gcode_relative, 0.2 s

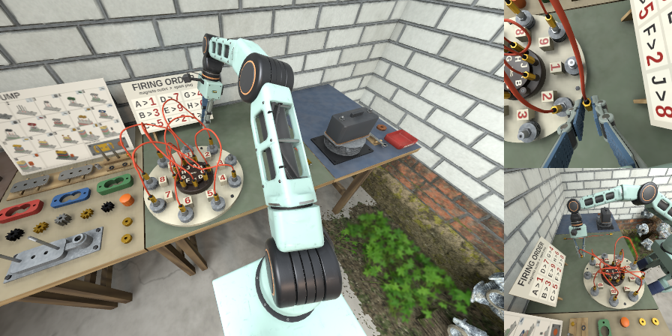R 671 42 122, -5 32 -95, 99 14 0, 16. Base. Camera -8 106 587, 60 -25 -76, -38 -92 0

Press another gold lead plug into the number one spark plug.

G91 G1 X-7.1 Y37.3 Z3.8 A10.1 B1.4 C0.5 S0.0
